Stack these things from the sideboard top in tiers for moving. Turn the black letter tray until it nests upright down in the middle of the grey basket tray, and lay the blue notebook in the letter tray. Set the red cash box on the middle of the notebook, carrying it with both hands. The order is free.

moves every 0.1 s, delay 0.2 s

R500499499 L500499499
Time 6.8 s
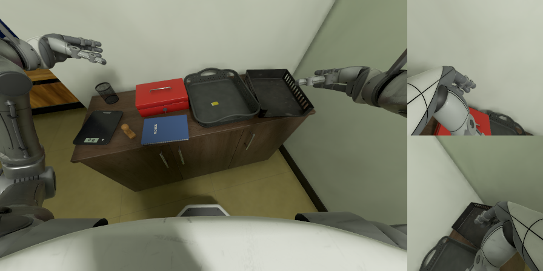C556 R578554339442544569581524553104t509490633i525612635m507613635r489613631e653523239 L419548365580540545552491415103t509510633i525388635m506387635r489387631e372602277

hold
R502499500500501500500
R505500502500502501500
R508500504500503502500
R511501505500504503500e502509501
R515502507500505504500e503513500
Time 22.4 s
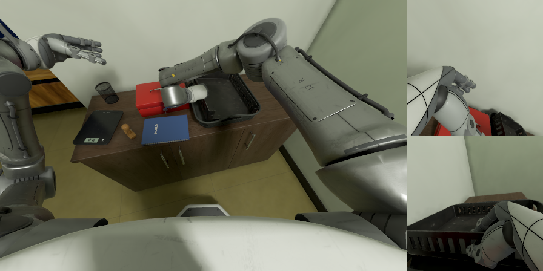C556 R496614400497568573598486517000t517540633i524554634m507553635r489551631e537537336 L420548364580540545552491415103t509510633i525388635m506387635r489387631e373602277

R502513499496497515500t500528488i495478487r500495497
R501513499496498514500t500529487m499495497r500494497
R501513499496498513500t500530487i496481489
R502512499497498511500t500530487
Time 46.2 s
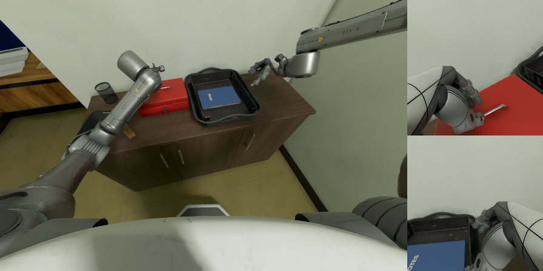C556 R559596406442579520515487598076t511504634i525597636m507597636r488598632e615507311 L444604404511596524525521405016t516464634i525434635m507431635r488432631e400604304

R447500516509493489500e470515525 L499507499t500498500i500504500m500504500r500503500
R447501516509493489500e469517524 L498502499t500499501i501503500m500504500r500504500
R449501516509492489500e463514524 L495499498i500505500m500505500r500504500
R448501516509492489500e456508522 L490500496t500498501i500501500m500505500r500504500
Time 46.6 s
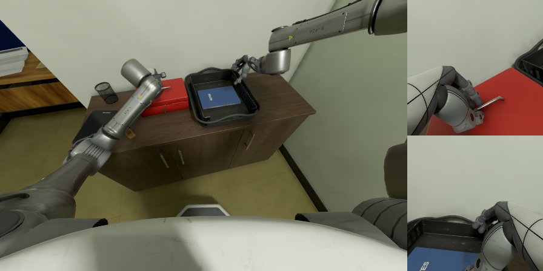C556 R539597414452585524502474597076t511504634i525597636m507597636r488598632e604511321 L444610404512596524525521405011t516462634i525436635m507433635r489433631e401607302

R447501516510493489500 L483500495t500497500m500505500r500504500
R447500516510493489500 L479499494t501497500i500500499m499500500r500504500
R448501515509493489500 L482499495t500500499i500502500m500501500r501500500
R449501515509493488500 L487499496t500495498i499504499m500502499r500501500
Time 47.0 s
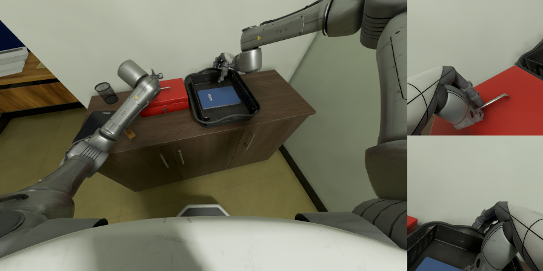C556 R517599421464588530486463592076t511504634i525597636m507597636r488598632e587514330 L440610403511596524525521405004t517459634i525438636m507438636r488438631e398607299

R453501515509493489500 L494499497t500498500i500501500m500501500r500499500
R459500513508494491500 L498499498t500500501i500499500m500499500
R470500509506496494500 L500499499t500501500i500498500r500498500
R480499506504497496500 Lt500502500m500499500
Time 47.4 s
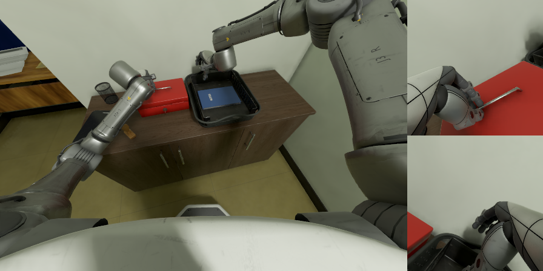C556 R496600429475589537469456584076t511504634i525597636m507597636r488598632e564517335 L434610402512596524525521405003t517458634i525439636m506438636r489439631e395607297

R491499503503498498500 Lt500503500i500498500m500499500r500498500
Lt499505500i500496500m500497500r500496500
Lt499506500i500497500m500497500
hold
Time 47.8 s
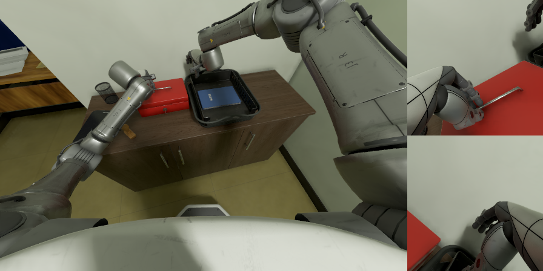C556 R486600432480589542461454580076t511504634i525597636m507597636r488598632e553519335 L434610402512596524525521405006t517459634i525437636m506437636r489437631e395607297

Lt499505501
R501499498 Lt499505501
Lt500500501i500504500m500505499r500504500
Lt500498501i500506500m500506500r500505500
Li500506500m500506500r500505500
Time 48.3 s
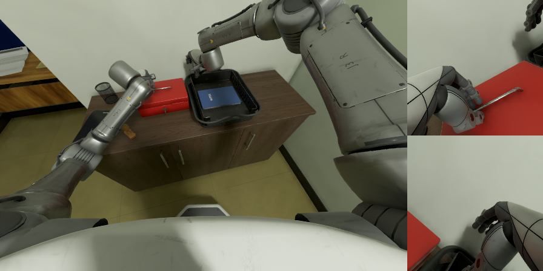C556 R486600432479588542462453579076t511504634i525597636m507597636r488598632e553519336 L434610402512596524525521405012t516463634i525434636m506434636r489434631e395607297

Lt501496501i500506500m500503500r500505500
Lt501495500i500502499m500500499r500505500
Lt501495500r500505500
Lt501493497i499507498m500504498r500506500
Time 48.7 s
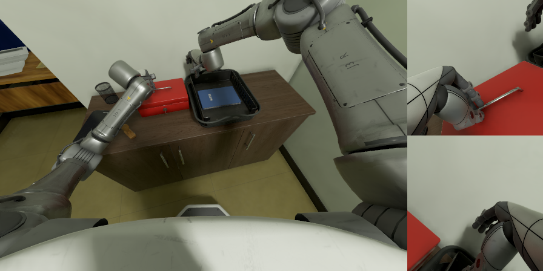C556 R486600432479588542462453579076t511504634i525597636m507597636r488598632e553519336 L434610402512596524525521405005t517460635i525439636m507439636r489440632e395607297

Lt502481492i497515495m500509497
Lt504469485i496521491m499512495
Lt504467483i495522490m499512495
L498500498t504467483
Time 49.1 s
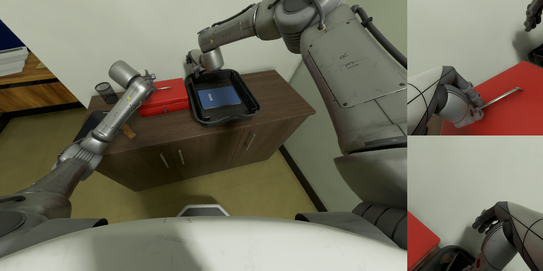C556 R486600432479588542462453579076t511504634i525597636m507597636r488598632e553519336 L434610402512596524525521405001t517458634i525441636m507440635r489446632e395607297

L493500497t504467483i491519491
L487501496t504468484i492520490m499512494e489497494
L482504495t502476488i494516492m499511494r500501500
R500500499 L480504495t502476488
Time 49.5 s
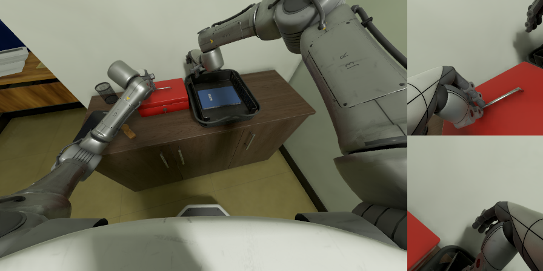C556 R486600432479588542462453579076t511504634i525597636m507597636r488598632e553519336 L433609402512596525525521406000t519451632i527444635m507441636r489447632e393607297

L482504496t502476487i494518491m500505497
L489503497t501481490i495517492m500502499r500499500
R501498499 L496498498t499495497i497507496m501495501r500493500
Lt497511502i497497499m501490502r500489500
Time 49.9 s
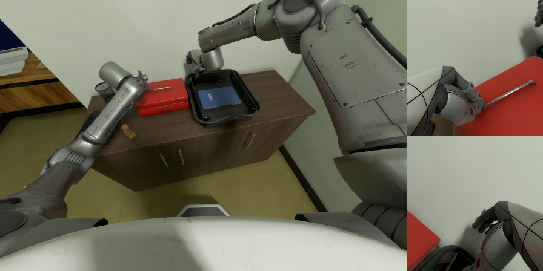C556 R486600432479588542461453579076t511504634i525597636m507597636r488598632e553519336 L426610400512596524525520405000t519447631i527442636m506449632r489448631e389606293

R501499498 Lt497517504i497491501m501487503r500492500
Lr500492500
Li499495501
Lt499505501
